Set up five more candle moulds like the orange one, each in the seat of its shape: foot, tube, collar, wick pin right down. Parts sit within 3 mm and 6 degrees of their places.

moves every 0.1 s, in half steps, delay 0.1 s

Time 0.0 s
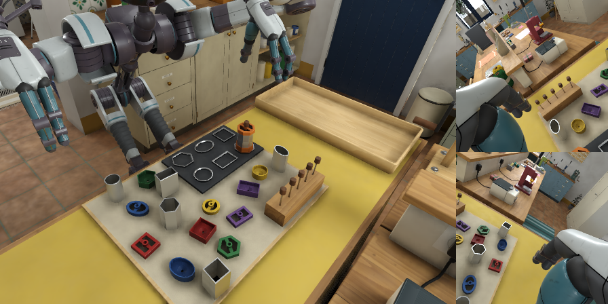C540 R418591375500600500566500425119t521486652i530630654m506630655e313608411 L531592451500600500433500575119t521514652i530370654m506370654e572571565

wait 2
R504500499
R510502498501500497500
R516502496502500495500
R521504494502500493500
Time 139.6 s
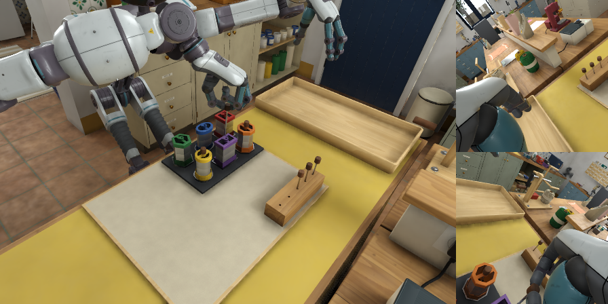C540 R508613427505600501598495479002t524541632i527571635m509556579e374586393 L576591491500600500437500577119t521514652i530370654m506370654e573589613

R499512498
R500512500
R500516500
R500534500
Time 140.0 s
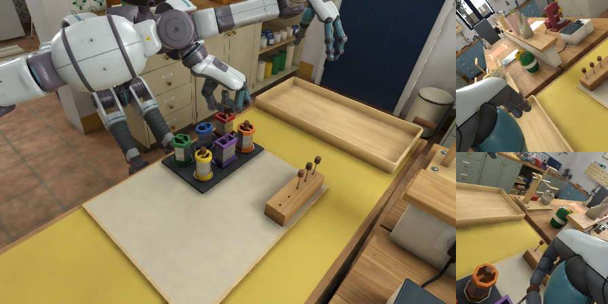C540 R508616427506600502598495479002t524541632i527571635m509556579e373588393 L576592491500600500437500577119t521514652i530370654m506370654e573589613

R500558500
R500582500e490534495
R502592499e490534495
R500578500
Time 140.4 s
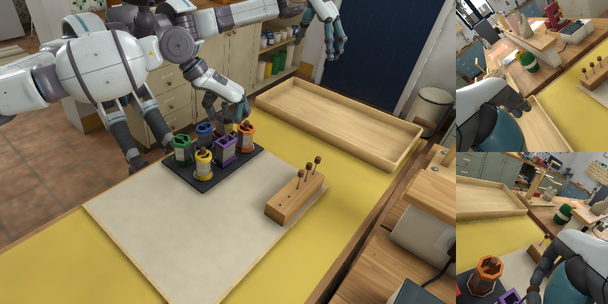C540 R508629427506600502598495479002t524541632i527571635m509556579e372595392 L576592491500600500437500577119t521514652i530370654m506370654e573588613

R500552500
R498528501
hold
R500506500
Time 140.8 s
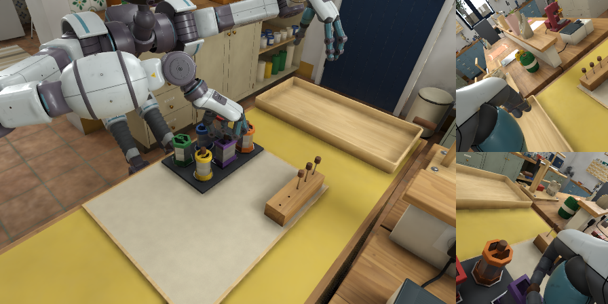C540 R508638427506600502598494479002t524541632i527571635m509556579e371598391 L576591491500600500437500577119t521514652i530370654m506370654e573588613

hold
Rt502507498i501493497
R500504500t501502499i501497499
R500502500t500499500i500501500
hold
R500500500t500499500
R500496500t500499500i500501500
R500492500t500497500i499503500
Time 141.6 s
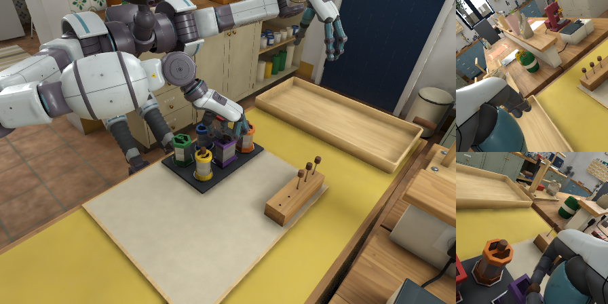C540 R508638427506600502598495479005t524539632i527572635m509556579e371598391 L576592491500600500437500577119t521514652i530370654m506370654e573588613

R500480500t500493500i498510499m500499504
R504468499t500492502i498511500m500498508
R525454488t500495501i499507500m500498509
R551452476498500501500t501500501m500500508e548472501
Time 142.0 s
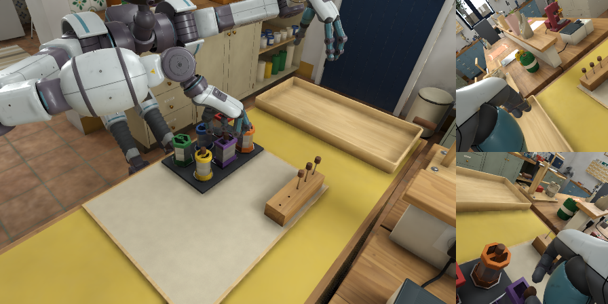C540 R510632426506600502598495479017t524531633i526583635m509554586e373596391 L575591491500600500437500577119t521514652i530370654m506370654e573588613

R573466467m500500506e567476502
R585486460498500501500e574490501
R590498456498500501500e579496504
R590500456e578494506
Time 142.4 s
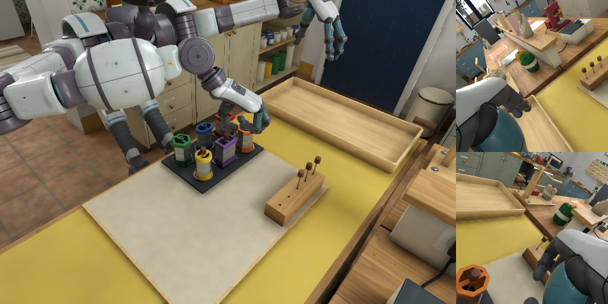C540 R524627419505600502598496479016t524533634i526583635m509554592e388593392 L576592491500600500437500577119t521514652i530370654m506370654e573589613

R590500456496502500500m499500501
R590502456
R590500456
R590502456497500499500e580498518
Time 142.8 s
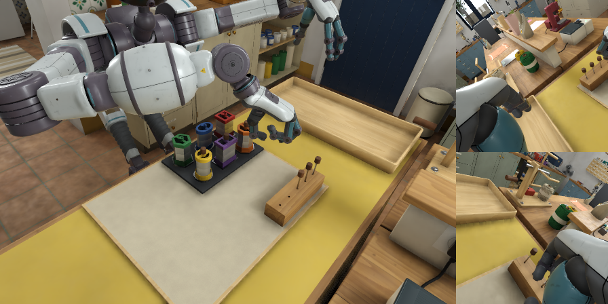C540 R543627410504600500598496479015t524533634i526583635m508554593e406593394 L576591491500600501437500577119t521514652i530370654m506370654e573589613

R588508457496500500500
R583512461
R562530471
R536538482497500499500
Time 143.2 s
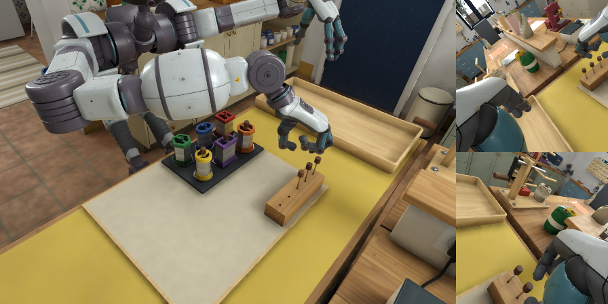C540 R562630401503600499598497479015t524533634i526583635m508554593e421594399 L576592491500600501437500577119t521514652i530370654m506370654e573588613

R513530490
hold
hold
hold
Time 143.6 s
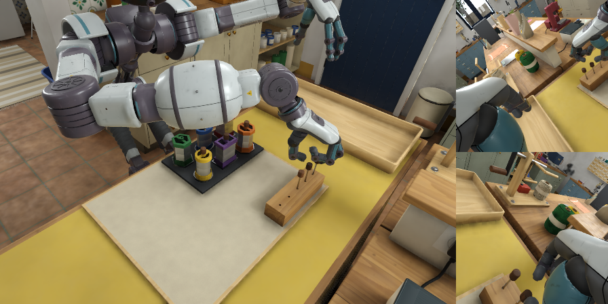C540 R564634400503600498598496479015t524533634i526583635m508554593e423596399 L576591491500600500437500577119t521514652i530370654m506370654e573588613

R500514500t500502500i500499501
R499526498t500505500i501496501e495504498
R499530498i501495500
R498522501i501494500
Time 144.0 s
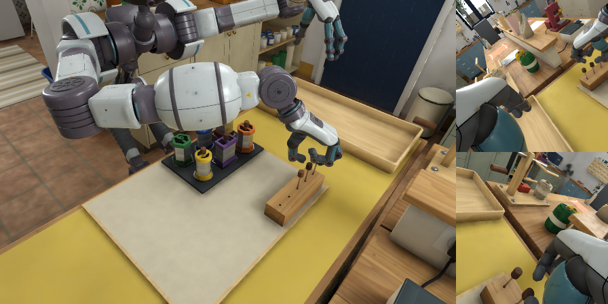C540 R564637400504600498598496479010t525537634i526580636m508554593e422597398 L576592491500600500437500577119t521514652i530370654m506370654e573588613

R499516503i500495500
Ri500495500
Rt499502500i500495500
Rt500503500i501495500
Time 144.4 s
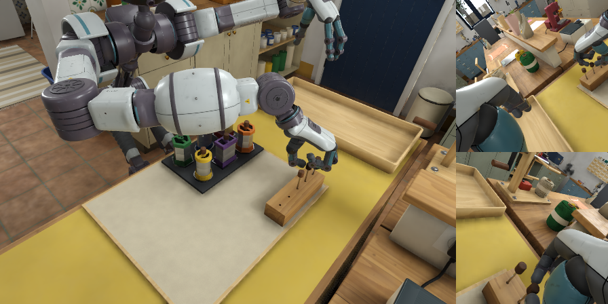C540 R564639400504600498598496479006t525538634i527575636m508554593e422598398 L576592491500600500437500577119t521514652i530370654m506370654e573588613

Rt500504500i501495500
R500498500t500501499i500498499
R500486500t501505497i501495497m501500497
R500470500t501509495i501492495m501499496
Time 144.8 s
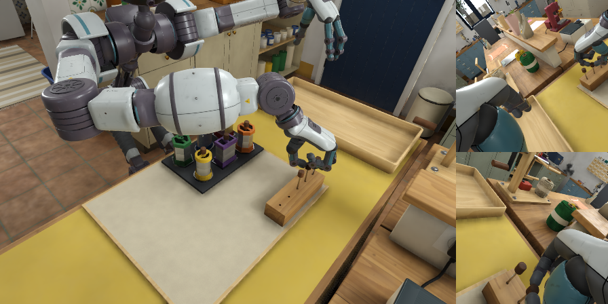C540 R564638400504600498598496479003t524540633i527572636m508554592e422598398 L576592491500600500437500577119t521514652i530370654m506370654e573588613

R500448500t501510495i502491495m500500496
R499430503t501510496i502490495m500500496
R493412509m500500496e501454508 Le500502500
R483406517500496500500m500500496e494446507
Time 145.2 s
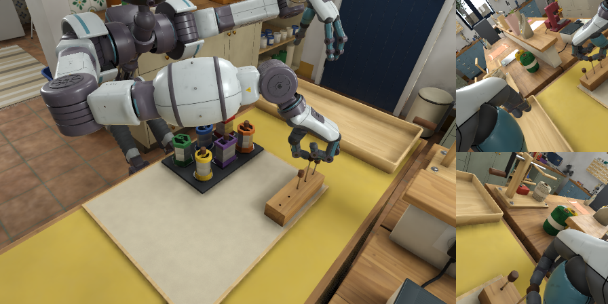C540 R563625401504600498598496479001t524541632i527571635m509554587e423591399 L576592491500600500437500577119t521514652i530370654m506370654e573588613

R466414533500492500500m500500496
R451428549500492500500
R441452562501492502500m500500496
R435468569501492502500e451482489
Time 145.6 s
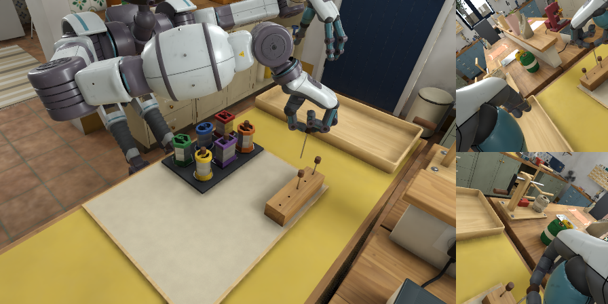C540 R556611408504600498599496484001t524541633i527571635m509554583e416584399 L576592491500600500437500577119t521514652i530370654m506370654e573588613

R432482574501492502500e446484489
R429492575501490502500m500501498e444492488
R427496576503490501500e446496489
R427500576503492501500e449500490
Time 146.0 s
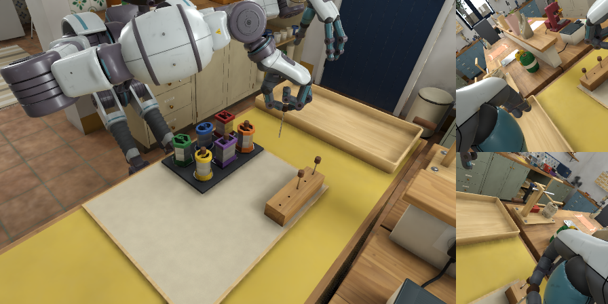C540 R541607424504600498599496490001t524541633i527571635m509554579e404582396 L576591491500600500437500577119t521514652i530370654m506370654e573588613

R429502575503492501500e454498492
R429502575501490502500e457498493
R429502575501490502500e460494496
R427504578503492503500e460496496
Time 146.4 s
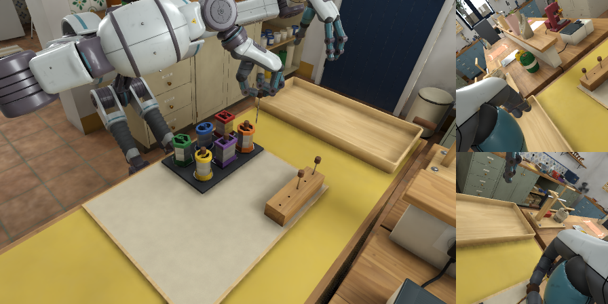C540 R526607439504600498600495496001t524541633i527571635m509555579e395581395 L576591491500600500437500577119t521514652i530370654m506370654e573588613

R429502575503492503500e460496496
R430504573503490501500e468496500
R441518562501492502500e469500497
R454528548501494502500
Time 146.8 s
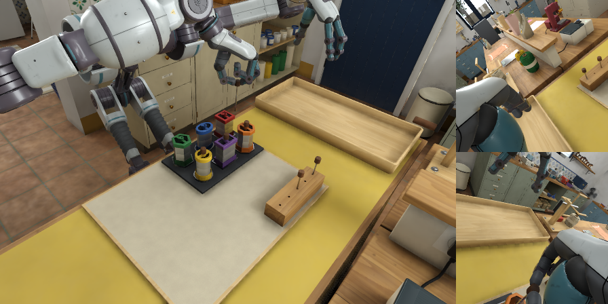C540 R512607454504600499600496502001t524541633i527571635m509555579e387580394 L576591491500600500437500577119t521514652i530370654m506370654e573588613

R475532529503496501500
R492524512503496501500
R499514503
hold
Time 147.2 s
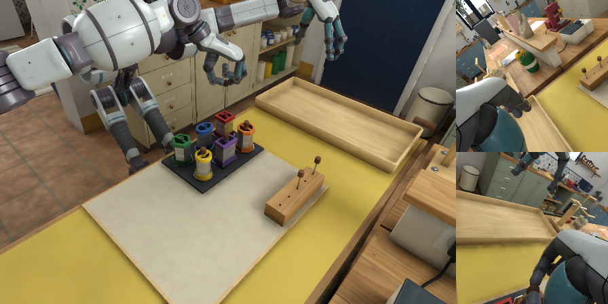C540 R507613459504600499600496505001t524541633i527571635m509555579e385583394 L576592491500600500437500577119t521514652i530370654m506370654e573589613

R500500500
R500500500
R500502500
R502508499504500499500
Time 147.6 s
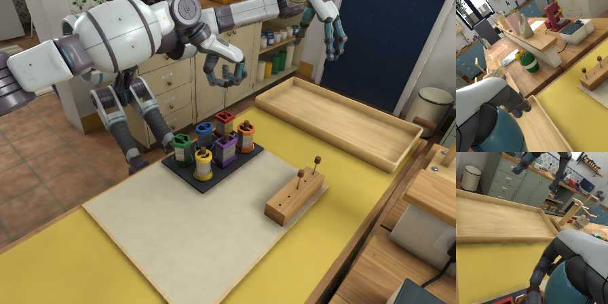C540 R507613460504600499600496505001t524541633i527571635m509555579e385583394 L576591491500600500437500577119t521514652i530370654m506370654e573588613

R502512499507500497500
R499514498t503510497m500501500
R499518498
R500534500
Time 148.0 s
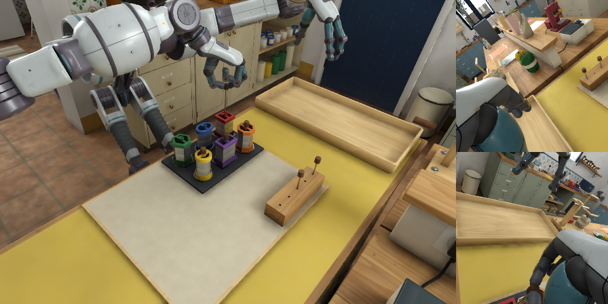C540 R507616459505600503600495505002t524541633i527571635m509555579e384586393 L576592491500600500437500577119t521514652i530370654m506370654e573589613

R503556501
R502580499e494534491
R499594498e493538494
R500578500
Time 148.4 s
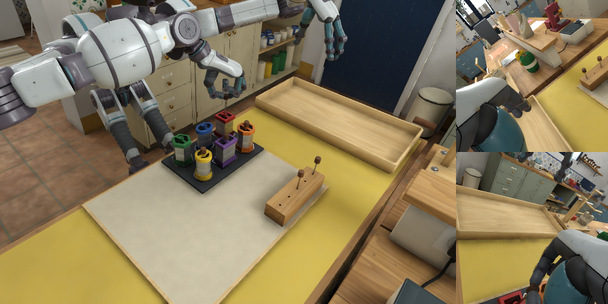C540 R507629459505600503600495505002t524541633i527571635m509556579e384593392 L576592491500600500437500577119t521514652i530370654m506370654e573589613

R500554500
R500524500
R498510501
hold
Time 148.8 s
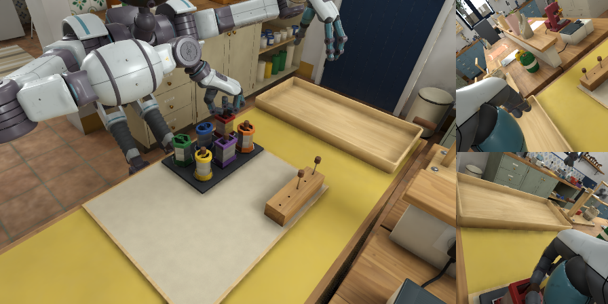C540 R507638460505600503600495505002t525541633i528571635m509556579e383597391 L576591491500600500437500577119t521514652i530370654m506370654e573589613

hold
R499504498t501508497i501492497
R500502500t500503499i500497499
Rt500499500i500501500
R499500498
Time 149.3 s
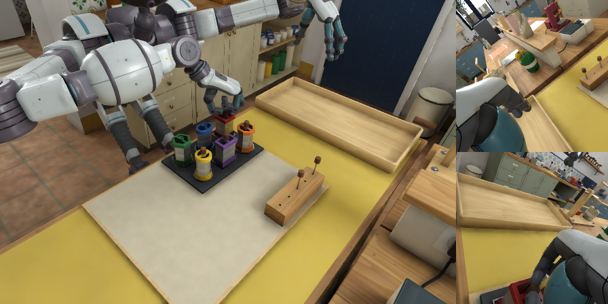C540 R507638460505600503600495505004t524540633i527572635m509556579e383596391 L576592491500600500437500577119t521514652i530370654m506370654e573589613

R499498498i500501500
R502494499t500499500i500501500
R502482499t501497500i500503500
R505468496t500492501i499509499m500499504
R524454480t500491501i499510500m500500507
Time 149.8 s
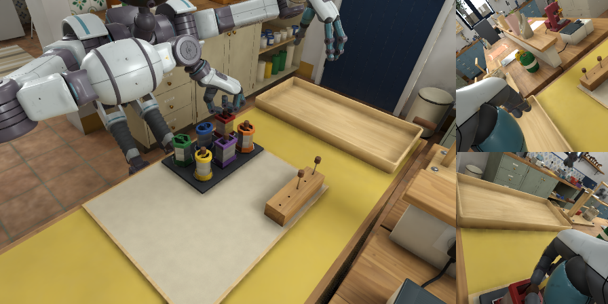C540 R507635459505600503600495505007t525537633i527575635m509556579e384595391 L576592491500600500437500577119t521514652i530370654m506370654e573589613

R550450459t499495499m500500507e527478504
R574466441498500501500t499500499m500500508e543484505
R583488431i499501500m500499506e549496504
R586502428m500499505e551506504
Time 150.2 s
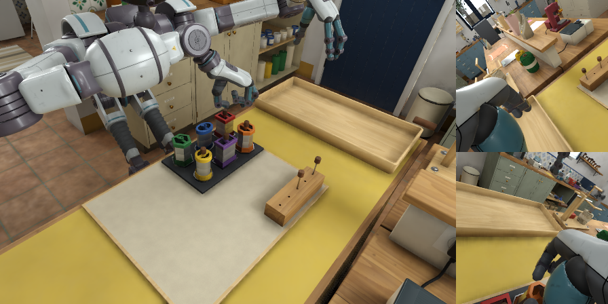C540 R519627450505600502600495505017t524532633i526583635m509555589e392592392 L576591491500600500437500577119t521514652i530370654m506370654e573588613

R589502426m500500503e556506506
R587500427497502499500e561506508
R586502430e559508509
R588500429e563506512
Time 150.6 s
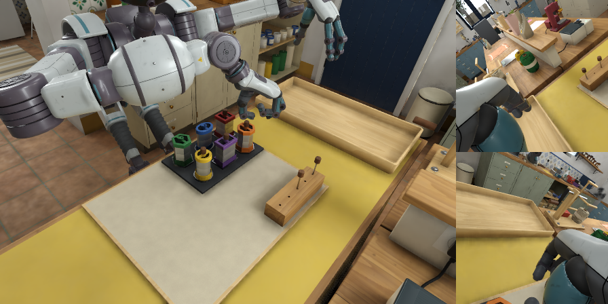C540 R539627433504600502600496504016t524532633i526584635m509555593e404593394 L576591491500600501437500577119t521514652i530370654m506370654e573588613

R589500426497500499500e566504515
R587502427e569504518
R587504427496500500500
R588504429
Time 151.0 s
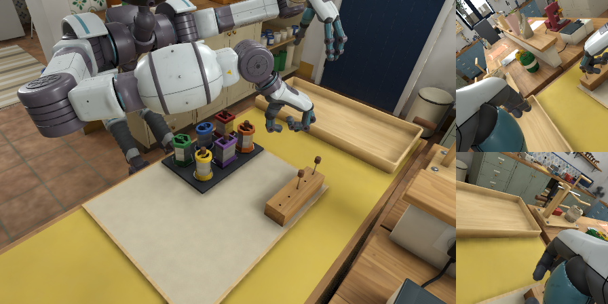C540 R555627420503600501600497505016t524532633i526584635m509555593e419594398 L576591491500600501437500577119t521514652i530370654m506370654e573588613

R583512431
R561526448497502497500e555512519
R538540470
R515530488
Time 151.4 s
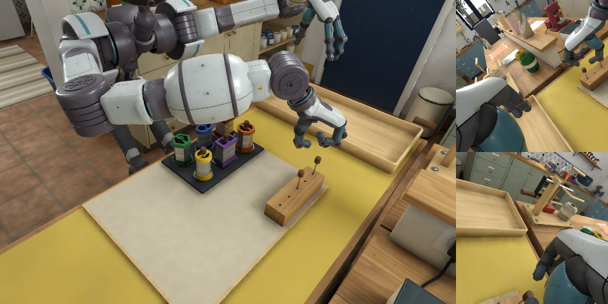C540 R571632407503600500600497504016t524532633i526584635m509555593e431598402 L576592491500600501437499577119t521514652i530370654m506370654e573588613

hold
R500498500497500499500
hold
R500502500t500502500i500499500
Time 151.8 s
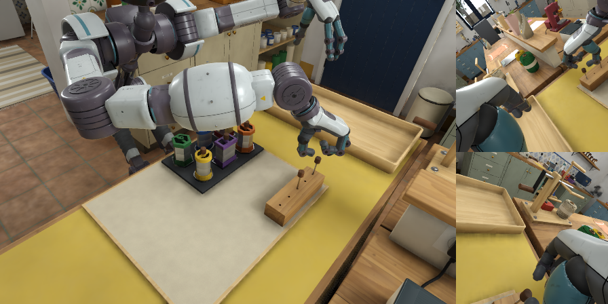C540 R571633407504600499600496504016t524532633i526584635m509555593e431598402 L576591491500600500437500577119t521514652i530370654m506370654e573588613

R500514500t500505500i500495500
R500526500
R502530499i500495500
R502524499i500495500
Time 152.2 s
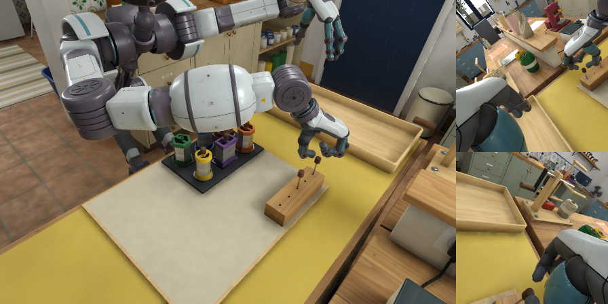C540 R571637407504600499600496504009t524537633i526579635m509555593e431601402 L576592491500600500437500577119t521514652i530370654m506370654e573588613

R500514500t500501500i500495500
Rt500502500i500495500
Rt500503500i500495500
Rt500504500i500495500
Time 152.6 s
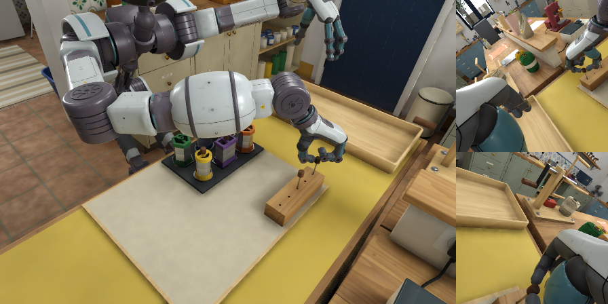C540 R571639407504600499600496504004t524539633i527573635m509555593e431602401 L576591491500600500437500577119t521514652i530370654m506370654e573588613

Rt500499500i500499500
R500498500t501503498i501497498m500500499
R500488500t501507496i501494496m500499496
R500470500t502511495i502491495
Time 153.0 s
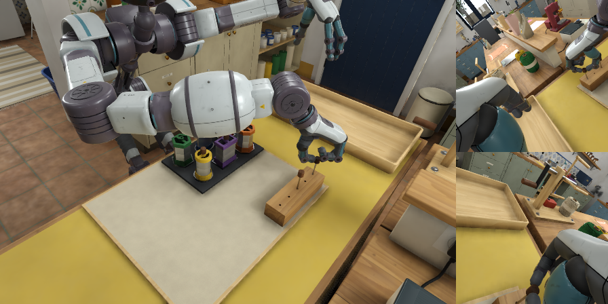C540 R571638407504600499600496504002t524540633i527571635m509554591e431601401 L576592491500600500437500577119t521514652i530370654m506370654e573588613

R500448500t501509496m500500496e504470505
R498430501t501510497i502491496m500500496e505460507
R488414507m500500496e493454505
R474408515m500500496e483456500
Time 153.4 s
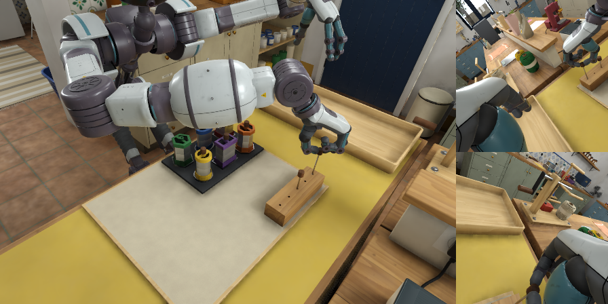C540 R571627407504600499600496504001t524541632i528571635m509554586e431594402 L576592491500600500437500577119t521514652i530370654m506370654e573588613

R447420523i501490495m500500496e461458489
R426444531e436468480
R412466539m500500496
R406482541
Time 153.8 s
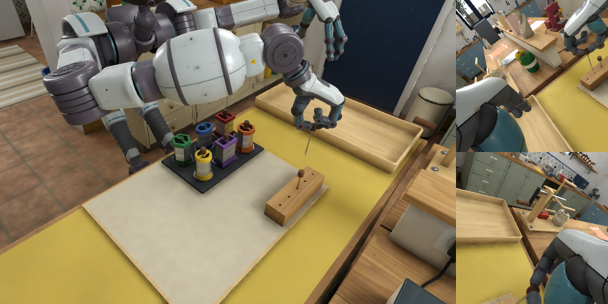C540 R559612412504600498600496504001t524541633i527571635m509554582e419587399 L576592491500600500437500577119t521514652i530370654m506370654e573588613

R405494542
R405498544m500502499e419498480
R404502544e416496483
R404502544e415498486
